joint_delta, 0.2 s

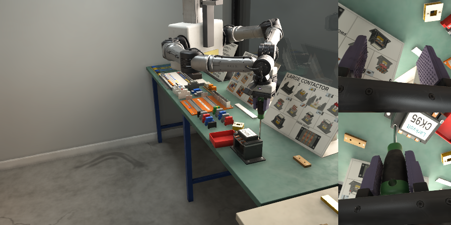R joints 93 30 -92 53 92 -91 -80, 692 -295 257, 0 0 -100, -97 -22 0, 31. L joints 102 -3 -107 65 110 -77 -18, 573 -106 258, 1 -6 -100, -99 -13 0, 75. Torso joints 388. Base. Camera 1372 -1294 763, -73 55 -40, 63 78 -7

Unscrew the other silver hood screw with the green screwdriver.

R487497514497483500195469 L495500497501498505501500 T506 B500500500
